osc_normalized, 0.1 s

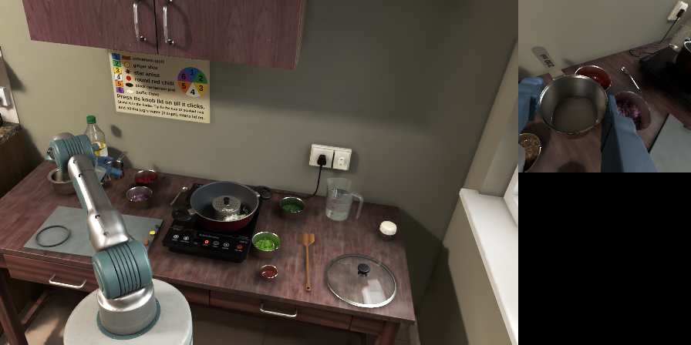R 761 29 122, 20 -80 -56, -97 -25 0, 81. Base. Camera -858 -83 1142, 81 -24 -54, -26 -97 5

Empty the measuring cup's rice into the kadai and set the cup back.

[0.000, 0.000, -0.124, 0.001, 0.005, 0.005, -0.37, 0.000, 0.000, 0.000]
